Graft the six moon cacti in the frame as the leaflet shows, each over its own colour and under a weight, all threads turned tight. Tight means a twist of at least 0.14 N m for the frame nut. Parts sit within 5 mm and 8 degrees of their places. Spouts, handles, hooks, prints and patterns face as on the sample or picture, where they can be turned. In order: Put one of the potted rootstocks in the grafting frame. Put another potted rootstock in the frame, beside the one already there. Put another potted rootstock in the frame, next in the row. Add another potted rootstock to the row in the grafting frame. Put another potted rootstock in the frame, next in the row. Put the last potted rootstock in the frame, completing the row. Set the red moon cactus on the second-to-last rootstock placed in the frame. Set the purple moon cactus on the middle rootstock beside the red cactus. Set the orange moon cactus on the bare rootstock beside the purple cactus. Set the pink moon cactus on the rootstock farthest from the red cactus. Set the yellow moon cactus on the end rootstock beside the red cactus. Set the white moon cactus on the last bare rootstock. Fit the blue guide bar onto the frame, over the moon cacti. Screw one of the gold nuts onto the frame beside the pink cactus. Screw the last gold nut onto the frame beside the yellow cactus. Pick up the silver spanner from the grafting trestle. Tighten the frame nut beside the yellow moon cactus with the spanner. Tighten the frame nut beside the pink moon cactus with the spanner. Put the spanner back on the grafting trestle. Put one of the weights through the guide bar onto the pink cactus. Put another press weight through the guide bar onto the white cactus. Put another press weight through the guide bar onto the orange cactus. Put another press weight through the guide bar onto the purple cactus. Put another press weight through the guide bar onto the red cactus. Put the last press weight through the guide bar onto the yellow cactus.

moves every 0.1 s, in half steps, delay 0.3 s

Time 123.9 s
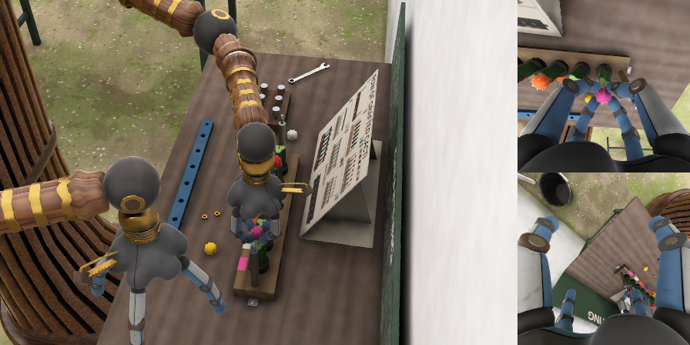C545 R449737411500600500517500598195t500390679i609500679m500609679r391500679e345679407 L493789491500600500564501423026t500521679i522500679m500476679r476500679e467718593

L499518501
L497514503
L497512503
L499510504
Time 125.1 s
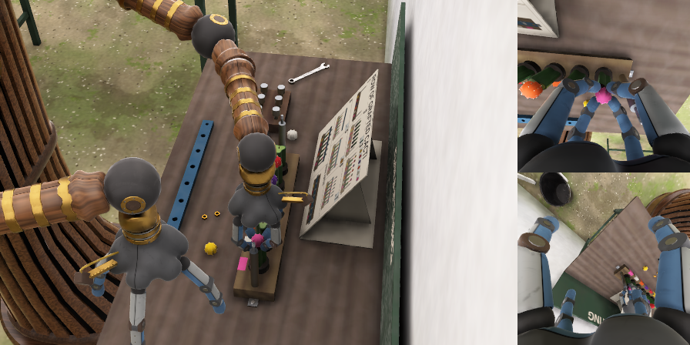C545 R449737411500600500517500598195t500390679i609500679m500609679r391500679e346679407 L493796491500600500564500423026t500521679i522500679m500476678r476500679e466721592

Lt500502500i502500500m500498500r498500500
Lt500507500i506500500m500494500r494500500
Lm500495500r495500500
Lm500498500r497500500
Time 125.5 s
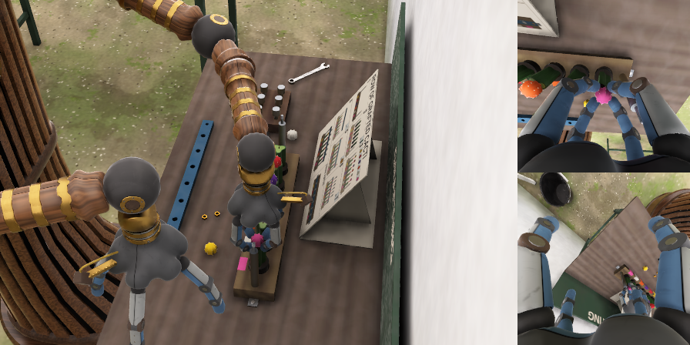C545 R449737411500600500517500598195t500390679i609500679m500609679r391500679e345679407 L493797491500600500564500423030t500523679i524500679m500474678r475500679e466721592

L497494503i503500500
L497480503t500503499i503500499m500498500r498500500
L496464504
L489450509t500502500i502500500
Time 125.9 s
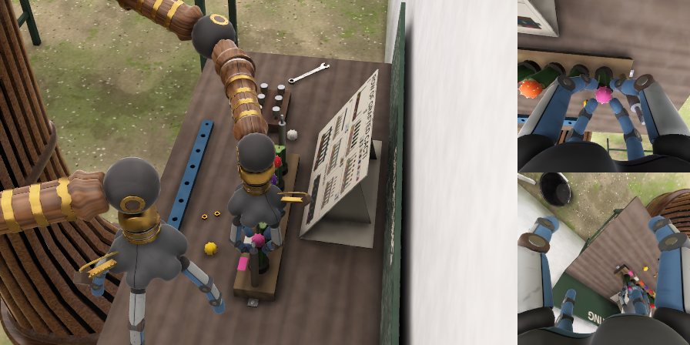C545 R449737411500600500517500598195t500390679i609500679m500609679r391500679e345679407 L493797491500600500564501423041t500530679i529500679m500470678r470500679e466721592

L476446516
L453468530
L433502541e505530541
L429538546
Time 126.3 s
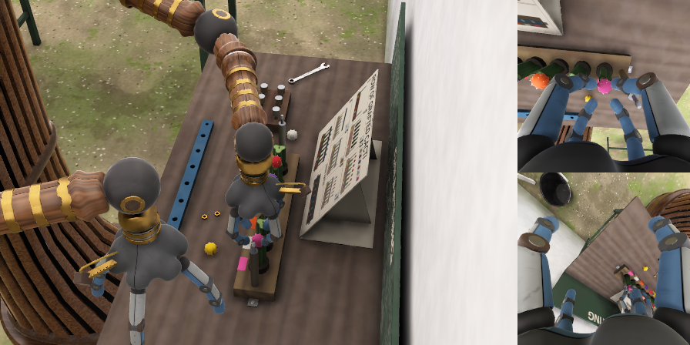C545 R449737411500600500517500598195t500390679i609500679m500609679r391500679e345679407 L490787493500600500564500423045t500532679i532500679m500468678r468500679e468718596

L432560543
L439574538
L443578534
L447580532
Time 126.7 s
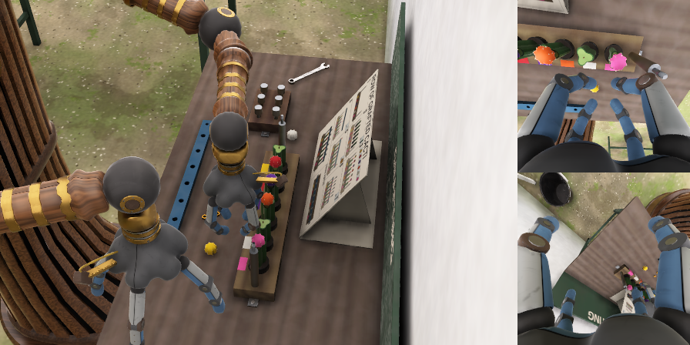C545 R449736411500600500517500598195t500390679i609500679m500609679r391500679e345678407 L478791500500600500564500423045t500532679i532500679m500468678r468500679e469723604

L451576531
L464558524
L478538515
L490518507
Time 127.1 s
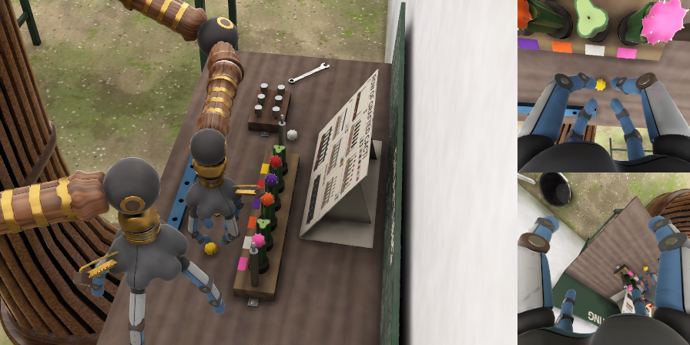C545 R449737411500600500517500598195t500390679i609500679m500609679r391500679e345679407 L466809507500600500564500423045t500532679i532500679m500468678r468500679e467734611

hold
hold
hold
L497520503e491516495
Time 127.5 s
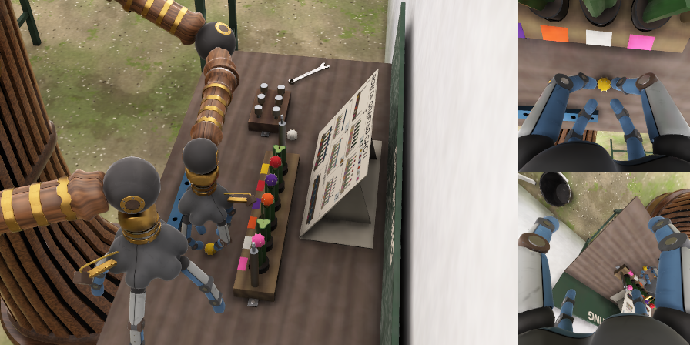C545 R449737411500600500517500598195t500390679i609500679m500609679r391500679e345679407 L462816510500600500564500424045t500532679i532500679m500468678r468500679e465740614

L497540503
L496548502
L496540502
L497524503
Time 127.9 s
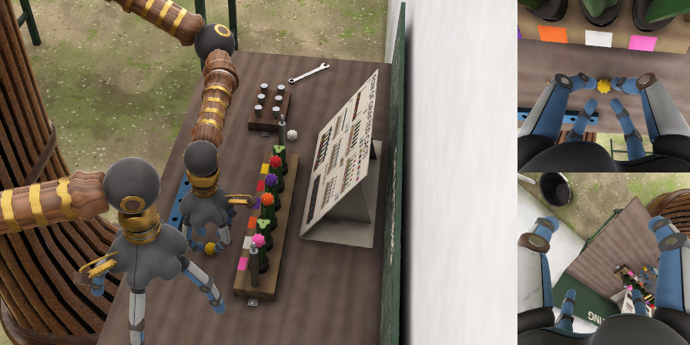C545 R449737411500600500517500598195t500390679i609500679m500609679r391500679e345679407 L462819510499600500564501423045t500532679i532500679m500468678r468500679e464741614

hold
hold
Lt500497500i498500500m500502500r502500500
Lt500495500i495500500m500504500r505500500
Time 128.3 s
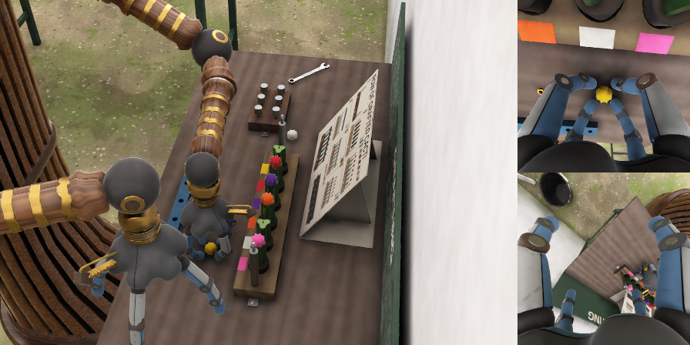C545 R449737411500600500517500598195t500390679i609500679m500609679r391500679e345679407 L462827510500600500564501423045t500532679i532500679m500468678r468500679e462745614

Lt500495500
Lt500495500i495500500m500504500r505500500
Lt500495500i495500500m500504500r505500500
Lt500495500i495500500m500504500r505500500
Lt500495500i495500500m500504500r505500500
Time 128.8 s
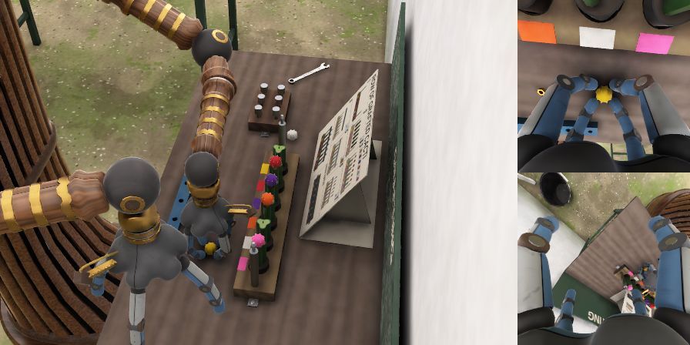C545 R449737411500600500517500598195t500390679i609500679m500609679r391500679e345679407 L462827510500600500564501423038t500528679i529500679m500470679r472500679e462745614

Lt500495500i495500500m500504500r505500500
Lt500499500i499500500m500505501r501500500
Lt500497498i495500497m500504498r505500497
Lt500494496i491500495m500507495r509500495
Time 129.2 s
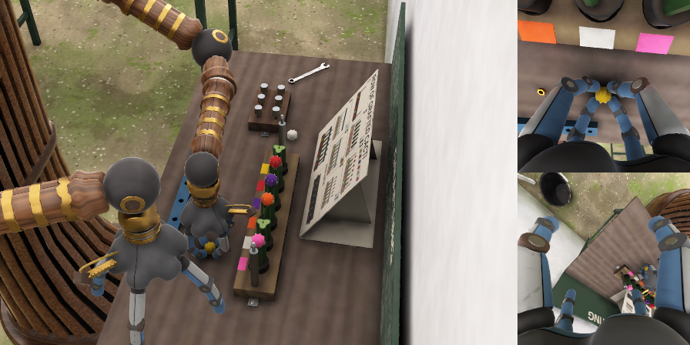C545 R449737411500600500517500598195t500390679i609500679m500609679r391500679e345679407 L461827510500600500564501423028t500522679i524500679m500475679r476500679e462745614

hold
Li492500496r508500496
Lt500495498m500507497
hold
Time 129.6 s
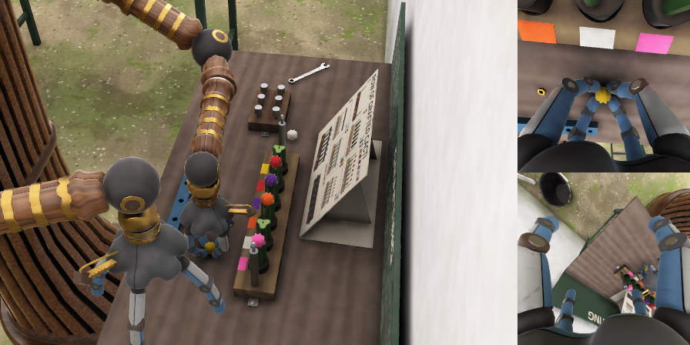C545 R449737411500600500517500598195t500390679i609500679m500609679r391500679e345679407 L461827510500600500564501423026t500521679i523500679m500476679r478500679e462745614

hold
L502480507
L507460515
L524442536
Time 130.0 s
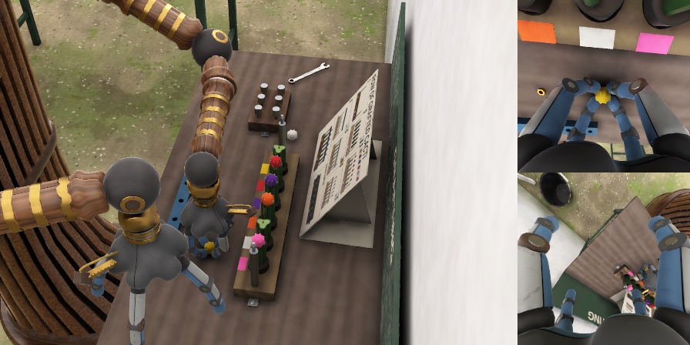C545 R449737411500600500517500598195t500390679i609500679m500609679r391500679e345679407 L461827510500600500564501423026t500521679i522500679m500476678r478500679e462745614

L540432557
L549430571
L551436576
L552440579e514478566
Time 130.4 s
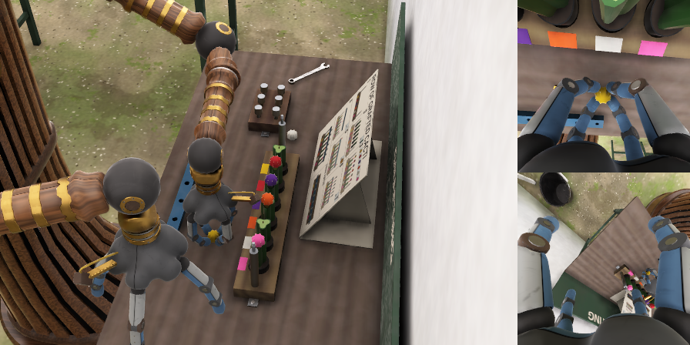C545 R449737411500600500517500598195t500390679i609500679m500609679r391500679e345679407 L465817515500600500564500423026t500521679i522500679m500476678r478500679e465742618

L553440578
L551440576
L553440578
L553442581
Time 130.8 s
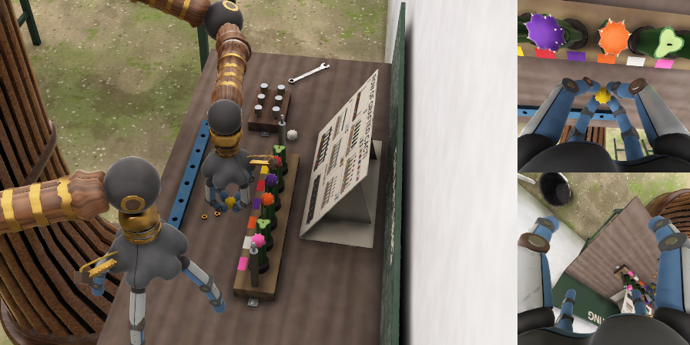C545 R449736411500600500517500598195t500390679i609500679m500609679r391500679e345679407 L477803531500600500564500423026t500521679i522500679m500476678r478500679e470736634

L556450583
L557460585e499480562
L559474589
L559492589
